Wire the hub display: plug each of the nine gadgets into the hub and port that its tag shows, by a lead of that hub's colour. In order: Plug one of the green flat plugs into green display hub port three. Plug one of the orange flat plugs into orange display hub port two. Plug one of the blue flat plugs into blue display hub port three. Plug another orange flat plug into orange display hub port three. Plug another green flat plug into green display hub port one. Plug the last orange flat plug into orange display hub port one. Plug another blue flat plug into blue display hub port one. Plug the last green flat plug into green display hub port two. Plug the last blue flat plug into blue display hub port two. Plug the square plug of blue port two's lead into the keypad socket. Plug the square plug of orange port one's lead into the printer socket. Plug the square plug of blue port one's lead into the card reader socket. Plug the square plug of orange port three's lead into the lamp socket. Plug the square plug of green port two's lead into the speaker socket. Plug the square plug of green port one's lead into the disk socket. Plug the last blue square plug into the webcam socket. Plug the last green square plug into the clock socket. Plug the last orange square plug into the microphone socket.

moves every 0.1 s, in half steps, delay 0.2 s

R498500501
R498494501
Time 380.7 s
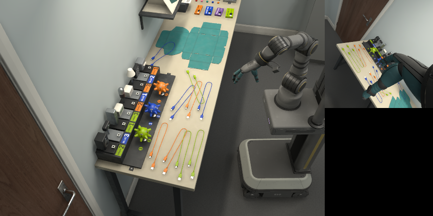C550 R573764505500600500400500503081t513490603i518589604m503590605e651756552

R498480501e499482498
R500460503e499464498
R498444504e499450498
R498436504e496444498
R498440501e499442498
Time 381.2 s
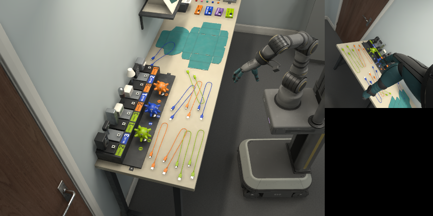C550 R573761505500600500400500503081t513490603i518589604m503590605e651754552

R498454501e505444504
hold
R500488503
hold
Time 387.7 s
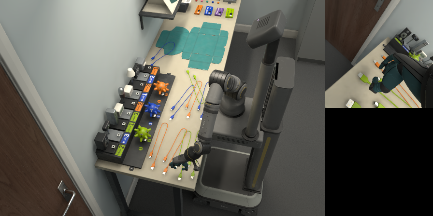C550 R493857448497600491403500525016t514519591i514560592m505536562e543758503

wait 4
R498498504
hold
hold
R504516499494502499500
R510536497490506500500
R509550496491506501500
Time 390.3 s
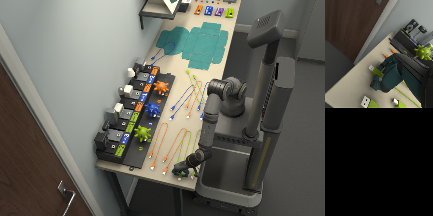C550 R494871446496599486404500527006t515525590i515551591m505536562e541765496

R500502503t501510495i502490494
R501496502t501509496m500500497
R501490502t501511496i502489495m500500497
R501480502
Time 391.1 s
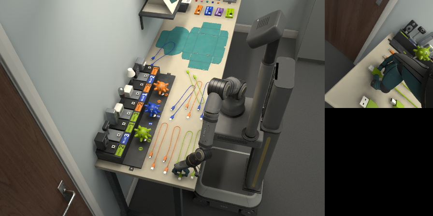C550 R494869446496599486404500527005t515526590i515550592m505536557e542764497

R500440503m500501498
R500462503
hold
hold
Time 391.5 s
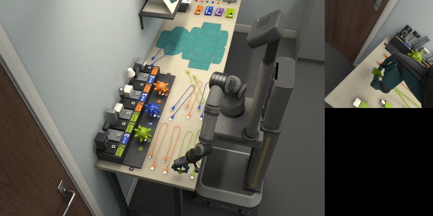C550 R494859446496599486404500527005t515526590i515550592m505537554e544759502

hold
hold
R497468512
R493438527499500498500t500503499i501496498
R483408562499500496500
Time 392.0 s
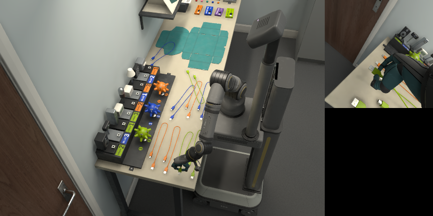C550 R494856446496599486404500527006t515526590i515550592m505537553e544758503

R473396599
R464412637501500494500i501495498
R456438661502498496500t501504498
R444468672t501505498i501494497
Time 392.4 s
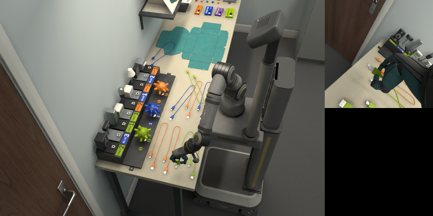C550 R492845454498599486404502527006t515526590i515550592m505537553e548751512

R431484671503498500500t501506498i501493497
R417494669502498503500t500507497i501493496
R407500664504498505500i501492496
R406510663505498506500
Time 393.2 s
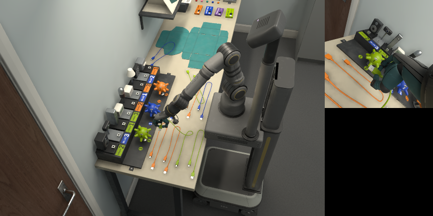C550 R470838504497599488403500525006t515526590i515550592m505537553e554745531

R415528532
R441518518
R464510509
R481504504t500504498i501495497
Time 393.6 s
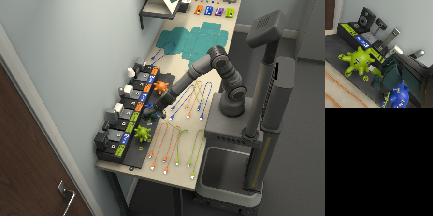C550 R454844516495599489403498525006t515526590i515550592m505537553e542749530

Rt500502499i501497498
hold
Rm500500501
hold
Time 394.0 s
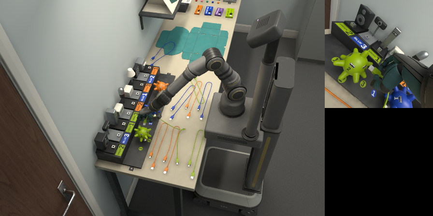C550 R450846517495599490403498525006t515526590i515550592m505537553e538751530

hold
hold
hold
hold
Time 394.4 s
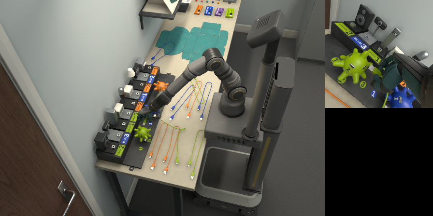C550 R449846517495599490403498525006t515526590i516550591m505537554e538751530

hold
hold
hold
hold
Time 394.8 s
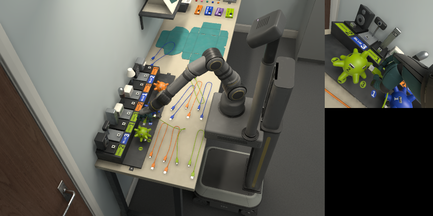C550 R449845517495599490403498525006t515526590i516550591m505537554e538751530

hold
hold
hold
hold
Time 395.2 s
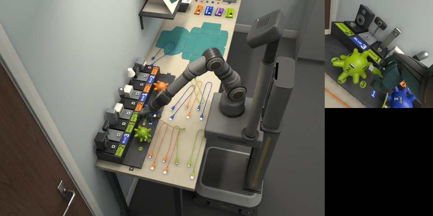C550 R449845517495599490403498525006t515526590i516550591m505537554e538751530

hold
hold
hold
R505502496509498499500
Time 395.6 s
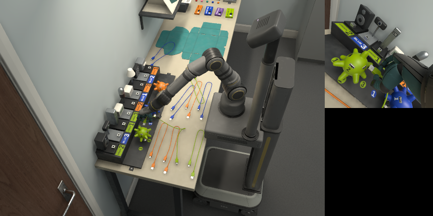C550 R449845517495599490403498525006t515526590i516550591m505537554e538751530

R510506493515496497500
R509508489
R506508491509498499500
R501508494
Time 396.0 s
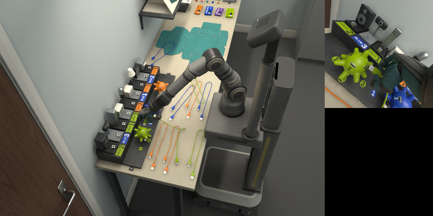C550 R450846517495600493403497524006t515526590i516550591m505537554e538751529

R498506497
R496506498
R496504501502502499500
R496502501508508497500
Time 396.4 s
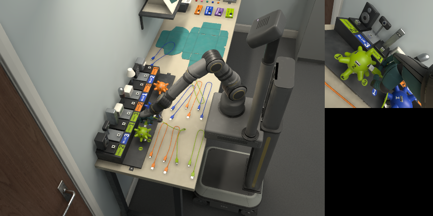C550 R451847515496600496403497523006t515526590i516550591m505537554e538751528

R497500502517516493500
R497498500527520490500
R499494498536522489500
R500492497539520489500
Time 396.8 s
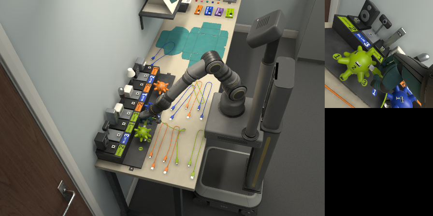C550 R450848515498600500404498526006t515526590i516550591m505537554e536752527

R500492497542518489500i500496498
R499492496539514489500t501503499i500495498
R499492496537512490500i500496498
R499492496536510491500t501504499i501495498m500500499
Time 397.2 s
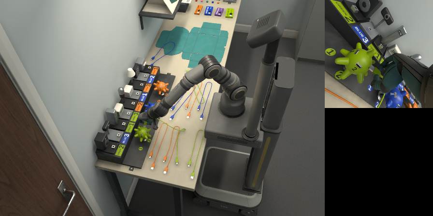C550 R450847515505598519407497536006t515526590i515550591m505537554e533755522

R499494496536508491500t501505498
R499494496534506493500i501494497
R499494496532506494500t501506497
R499494496529508492500t501507497i501493496
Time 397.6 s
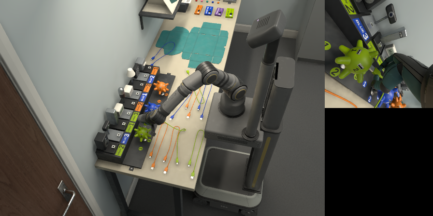C550 R450846515512592538409494541006t514525590i515550592m505537553e530760517

R499496496526510488500t502507497
R499496496521512488500
R499498496518512487500
R499498496514508492500
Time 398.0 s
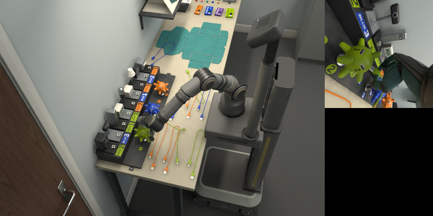C550 R451844515518584552410492544006t514525590i515550591m505537553e527765512

R499498496514504495500
R499498496506498498500
R499498496498494497500
R499498498492492496500t501506498
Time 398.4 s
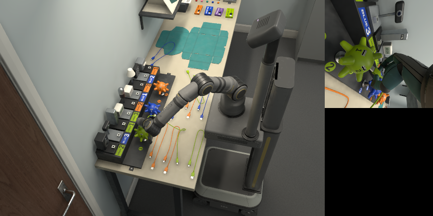C550 R451844514525577558412492547006t515525590i515550591m505537553e524770509

R499498498489492495500t501507497
R499498498
hold
hold
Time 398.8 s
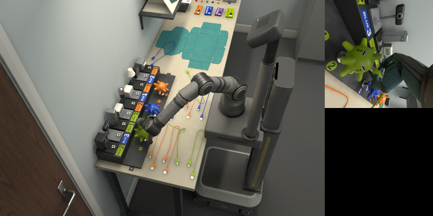C550 R451843513524578558411495545006t515525590i515550591m505537553e525769510

hold
hold
hold
hold
R500500503480502507500t501508497
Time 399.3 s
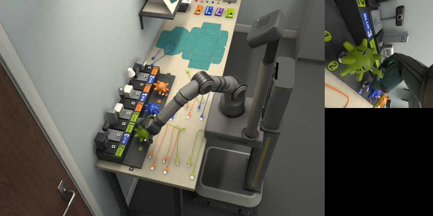C550 R451843513524579557410496543006t515525590i515550591m505537553e525768510

R500500503462502515500
R500500503446502522500t502509497i502491496
R500500503440502526500t502508497i502492496
R500502503438502527500t501507498i501493497
R501502502442502525500t502508497i501492496
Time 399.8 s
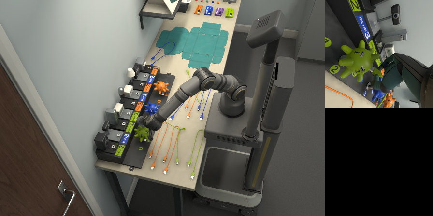C550 R451844513519588544411497545006t515526590i515550592m505537553e527763514

R501500502456502517500i501491495
R500500500t502509496
hold
hold
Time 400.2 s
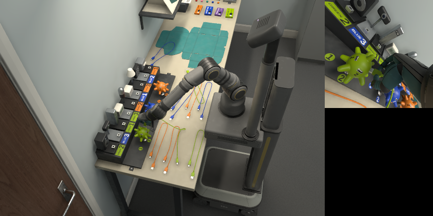C550 R450844512506599515411499546006t515526591i515550592m505537553e533756521

hold
hold
R499502498500504500500t502515493i503485491
R499502498501508502500t503523486i505479484m500500501
R498504494501514502500t504526483i506477481
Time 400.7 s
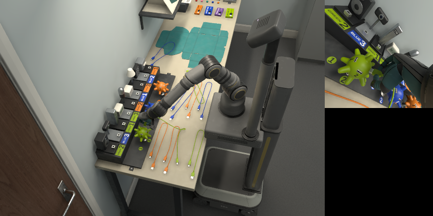C550 R450844512505599510411500547006t515526590i515550592m505537553e534755522

R499506491503516500500m500501500
R496510488501518502500i506476480
R496512488501518502500t505526483m500500499
R495512486501514502500
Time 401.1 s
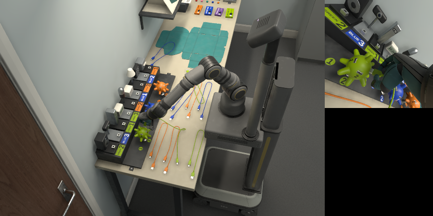C550 R450844512504599509414499552005t514526590i515550592m505538554e533756521

R495510486503510500500
R495510486502506499500
R493510488
hold
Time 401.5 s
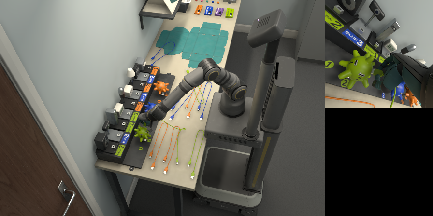C550 R450845511504599509419498559004t512528590i515550592m505538553e532757519

hold
hold
hold
hold
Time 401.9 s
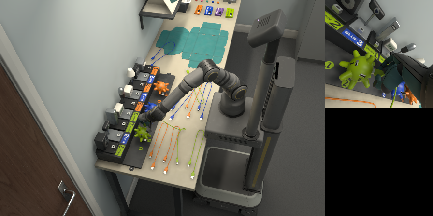C550 R450846511505599509420498560004t511528589i515550592m505538553e531758519

hold
R499502498500494500500
R501498504500488500500t506521487i505478483
R503496508500484497500t505517490i504481487m500500499
R503494510500486497500t504513494i503485491
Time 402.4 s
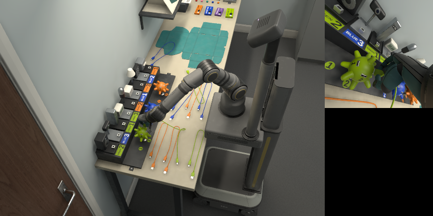C550 R450846511505599509420498560004t511528590i515550592m505538553e531758519

R504492509502490499500t503510496i502488493
Rt501507497i501491495
R503494508t500503499i501497499
Rt499500499i501500500
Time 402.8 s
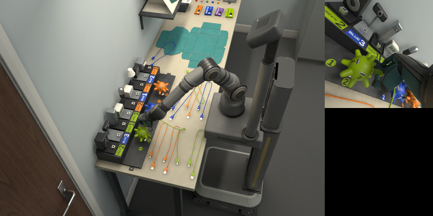C550 R450846511505599510416499554004t513527590i515550593m505538552e533756520

Rt499499500i500501500
Rt499498499i500502499
Rt499498499i499502499
Rt499496500i499505499m500500502
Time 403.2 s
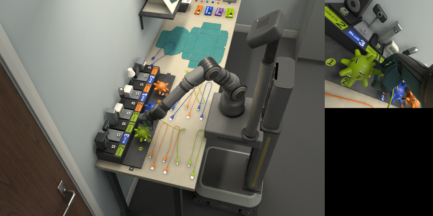C550 R450845511504599510415499553007t513526590i515552593m505538552e533756521

Rt501497501m500499505
Rt502499501i500502500m500500506
R500498503m500500505
R501498504t501501500m500500505
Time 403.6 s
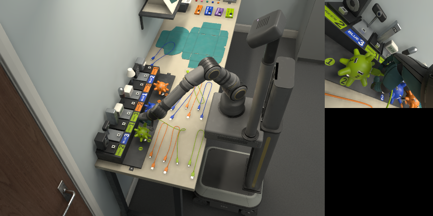C550 R451845512504599510415498553012t512522590i514556592m505537554e533756521

Rm500499504
hold
Rm500500502
hold
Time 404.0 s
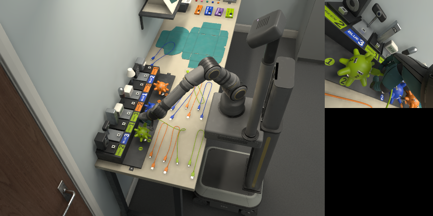C550 R451845512504599510415498553011t514523591i515556592m505536561e533756521

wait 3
Rm500500502
R501502502
hold
Rm500501501
hold
hold
R504496509493492500500
R508490514488486501500t500503500i500497499m500500501
R508490514488486501500t500505500i500494500
R505492511492490503500
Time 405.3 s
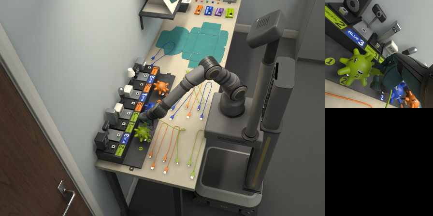C550 R451845512504599509414499551011t514523590i515556592m505537562e534755521

Ri501495500
R500498503498498501500i501494500
R500498503i501494500
Rt501502500i500500499
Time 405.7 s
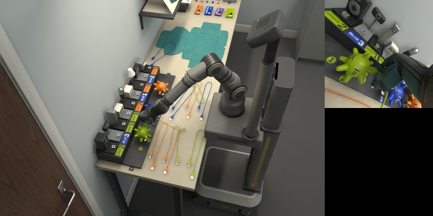C550 R452844513503600505411500546003t514528591i515550592m505537563e536753524

Rt501503500
Rt501504500
Rt500502500
Rt500503498i500495498m500500499
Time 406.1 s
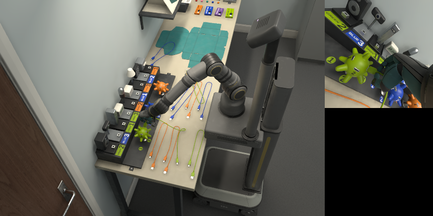C550 R452843514503600505411500546001t515530591i515549592m505537563e536753524

Rt501506496i502492497m500500497
Rt501508495i502491496
R500502500502500499500t501509495m500500497
R498504497503498498500t501510495i501489494m500500497
R496504495505498496500t501511494i501488493
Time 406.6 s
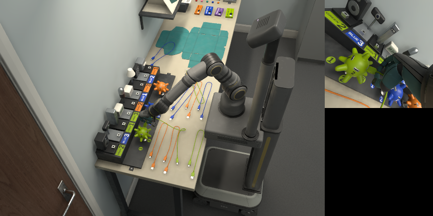C550 R452843514503600505411500547000t514530590i516548592m505537561e536753524

R497504492505498496500t502512493i502487492m500500497
R496504491505498496500t502514492i502486491
Rm500500497
R497506490i503486491
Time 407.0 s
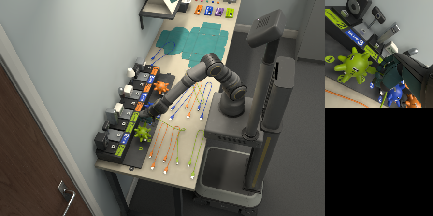C550 R451843514504600507411500546000t514531590i517548592m505537557e536753523

R497510490m500500498
R497512485
R495514484m500501498
R494516482
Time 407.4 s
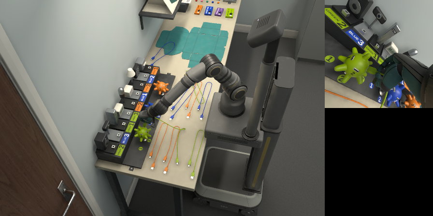C550 R451843514505600509411500546000t514532589i515548591m505537554e535754523

R492518479
R492520479
R492520476
R492520476500496497500
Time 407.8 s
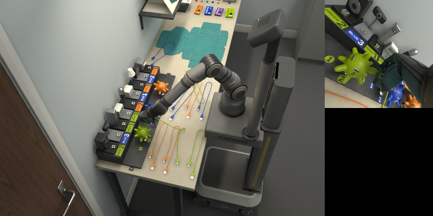C550 R451844514504600509412500547000t512532589i515548591m505538553e535754523

hold
hold
hold
R496512488
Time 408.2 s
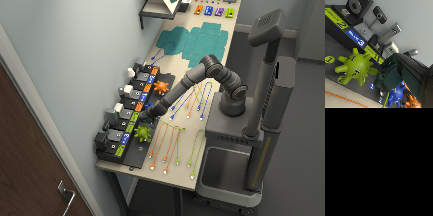C550 R451844513504600509412499547000t510532588i515548591m505538553e534755522

R499506498
R500504500t505507497i502491495m500499502
Rt504496502i500503499m500498506
Rt503488503i498511500m500500507
Rt503487503i498513500m500500507
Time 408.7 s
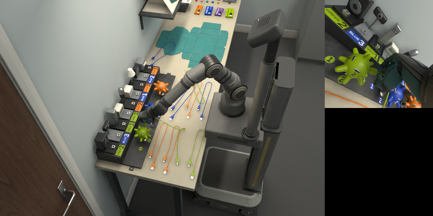C550 R451844514504600509411500546000t511532588i516548591m505538553e535754523

Rt504486504m500500505
Rt502494500i500503500
Rt500499499
R498496501
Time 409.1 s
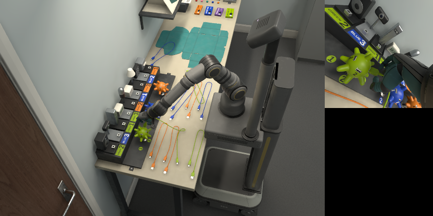C550 R450845513505599509411500545017t514519591i514560591m505537561e534755523

R497474492
R493446480498500501500
R499412458496498501500
R506388436491494501500
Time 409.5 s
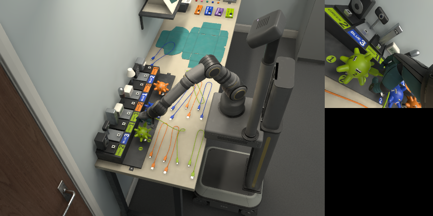C550 R450844513505599509411500545018t514518590i514560591m505537563e534754523

R518384413488492504500
R526394392484490505500
R533432372482488506500t500503499i500497499m500500499
R538474361482486506500t500501500i500499500m499500500
